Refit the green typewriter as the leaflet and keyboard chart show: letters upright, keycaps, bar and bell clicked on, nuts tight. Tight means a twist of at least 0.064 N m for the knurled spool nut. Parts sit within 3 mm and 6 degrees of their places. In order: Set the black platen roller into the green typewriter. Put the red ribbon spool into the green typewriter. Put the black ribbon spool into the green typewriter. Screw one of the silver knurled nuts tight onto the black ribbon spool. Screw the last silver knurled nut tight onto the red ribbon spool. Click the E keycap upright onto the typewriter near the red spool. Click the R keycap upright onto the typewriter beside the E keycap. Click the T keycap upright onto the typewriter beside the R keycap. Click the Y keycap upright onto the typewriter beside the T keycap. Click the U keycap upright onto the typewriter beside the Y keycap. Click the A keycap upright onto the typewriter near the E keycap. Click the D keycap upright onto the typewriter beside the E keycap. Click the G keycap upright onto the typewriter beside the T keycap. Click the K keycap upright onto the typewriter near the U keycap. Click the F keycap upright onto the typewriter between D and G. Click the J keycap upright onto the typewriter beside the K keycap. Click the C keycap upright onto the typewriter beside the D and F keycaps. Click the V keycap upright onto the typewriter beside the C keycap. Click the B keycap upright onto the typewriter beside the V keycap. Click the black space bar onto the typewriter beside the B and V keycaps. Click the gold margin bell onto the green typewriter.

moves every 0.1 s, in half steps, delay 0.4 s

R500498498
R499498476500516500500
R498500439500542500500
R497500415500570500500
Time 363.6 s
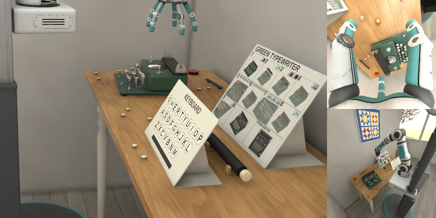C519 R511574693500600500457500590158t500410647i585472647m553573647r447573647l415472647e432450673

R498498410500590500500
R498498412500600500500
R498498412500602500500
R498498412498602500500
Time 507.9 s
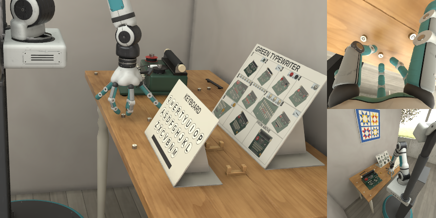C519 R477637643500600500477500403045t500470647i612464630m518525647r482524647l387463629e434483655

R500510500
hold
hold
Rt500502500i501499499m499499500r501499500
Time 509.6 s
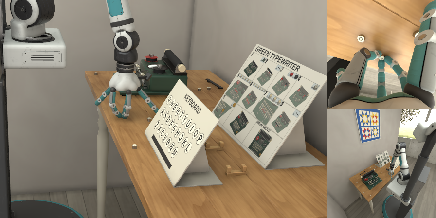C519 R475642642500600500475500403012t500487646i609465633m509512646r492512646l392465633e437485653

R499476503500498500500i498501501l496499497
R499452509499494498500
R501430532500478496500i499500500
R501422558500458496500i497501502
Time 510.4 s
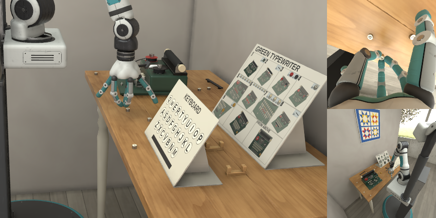C519 R475630647502600500486500401012t500487646i600468639m508512646r491511646l398467639e428480658

R509482618498422490500
R509488618496424491500
R509488620495424489500
R509490620493424488500
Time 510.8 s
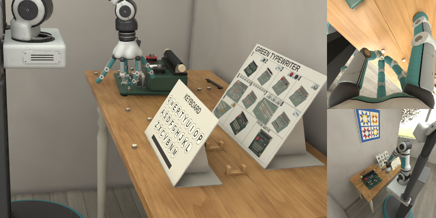C519 R477620669509600500537497407012t500487646i598468641m508512646r491511646l398467639e413475667

R509490618491424489500
R508492621491424489500
R508498621490426487500
R508504616488430488500
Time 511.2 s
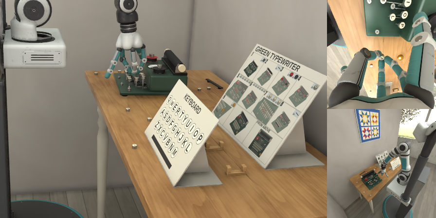C519 R479617695516599502581488442012t500487646i598468641m508512646r491511646l398467639e411474672

R507512604490446491500
R506522586496466495500
R504532555499482498500
R502534525
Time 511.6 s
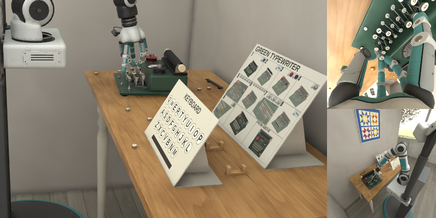C519 R481616721523597503597477495012t500487646i598468641m508512646r491511646l398467639e413476680

R500522506502498499500
hold
hold
Rr503497498
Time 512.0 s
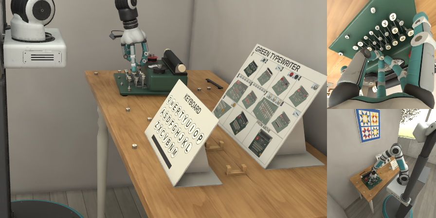C519 R483621737525597504595475518012t500487646i598468641m508512646r491511646l398467639e420480691

R499500498500502500500
R497504499502510499500
R497506499504516500500
R497506497504512500500
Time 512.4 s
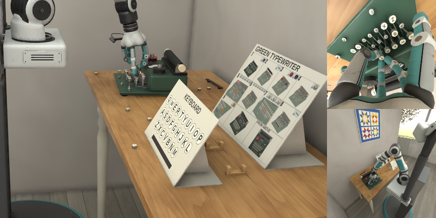C519 R483623738525597505595474518012t500487646i598468641m508512646r491511646l398467639e422481693

R498506496
R499506498
R499506498
hold
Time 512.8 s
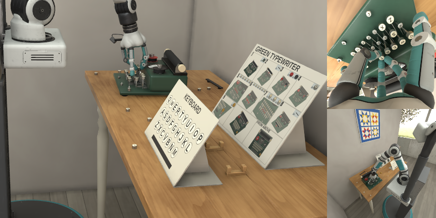C519 R482624738525597505596474510011t500487646i598468641m508511646r492512646l398467639e422482694

R501504497
hold
Rm499500500r502496498
Rt500503499r501497499l498499499
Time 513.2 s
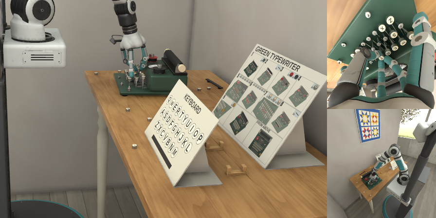C519 R482625738526596505596474510011t500487646i598468641m508510646r492511646l398467639e423482694

Rt500501500m499500500r501499500l499500500
R499504498499502503500t500500499m500501500r500501500
Rt500500499m501501500
R499502498500500500500t500499499m501502500r500501499
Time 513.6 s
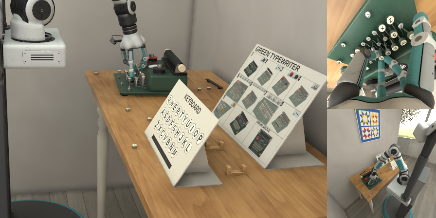C519 R482625738526596506596473510011t500487646i598468641m508510645r492511646l398467639e423482694

R501502497500498500500m502503501r500502500
R501502497498498501500t500498500m503504501r499503500
R499500498498498501500m503505501
Rm503505502r498504501
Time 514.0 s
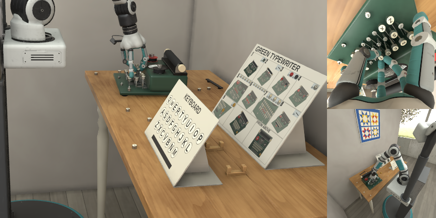C519 R482626738526597505596474509012t500485646i598468641m508509645r491511646l398467639e423482694

Rm503505502
Rm504505503r498504501
Ri505498497m504508504r498504502l497499498
R501488497t500503500i515495488m501503503r501500501l488496490
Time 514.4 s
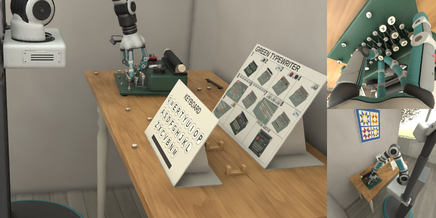C519 R482626738526597505596474511015t500483646i598468641m509510644r491512645l399468639e423482694

R499466498t500504500m499501502r501499501
R496466491500494500500t500504500m498498501r503497500
R497486477497486499500t500504500m497496500r503496500
R499500477496488500500t500504500m497496500r503496500
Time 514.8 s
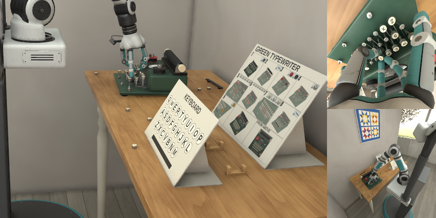C519 R482626738526597505596474511016t500483646i599468640m509511644r490513645l398467639e423482694

R500502489t500501500m498498500r501498500
Rt500503498i498500502m498497498r502497498l501500501
Rt500501500i501500500m499498500r501498500l500500499
Rt500502500i499500501m498498499r502498499
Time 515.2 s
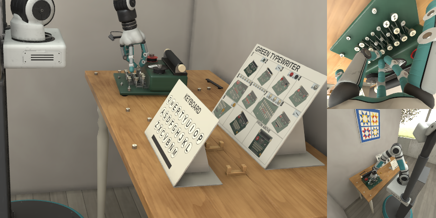C519 R482621735526596505595474517010t500488646i612464629m508511647r492511647l388464630e419480690

R497500497500484500500t500502499i496501504m497497498r502498498l502500502
R490502498500462500500t500503498i495502505r503497498l503501502
R488504497500450500500t500499501i503499497m499500501r501500501l496499496
R488504497502448499500i504499496m499501501r501501501
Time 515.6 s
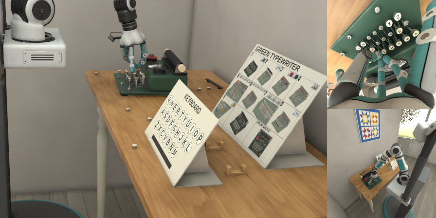C519 R482621735525597505595474518005t500491646i613463629m507508647r493509646l389464631e420480690

R491504499502454499500i504499496
R496506500500472500500i504499496
R501508502i503499497
R503504501i502499498
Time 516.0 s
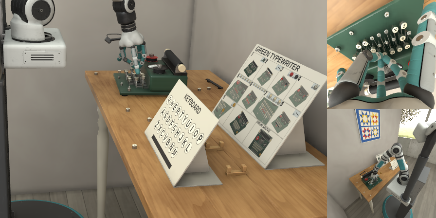C519 R480622735523597511586474544003t500492646i610464632m507507647r493508647l390465632e420479689

R504502500i502499498
R505500502500504500500i504499497
R506500504500510500500m499501500
R507500506500520500500i502499498
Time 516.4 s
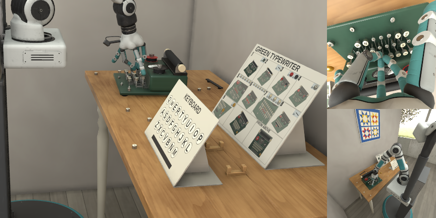C519 R480624735521597515577474558005t500490647i610464632m507508647r493508647l387464629e421480689

R507500506500526500500m499503501
R503496503500518500500m498504501r502502501
R501490497500510500500
R501488491502524499500m499502500
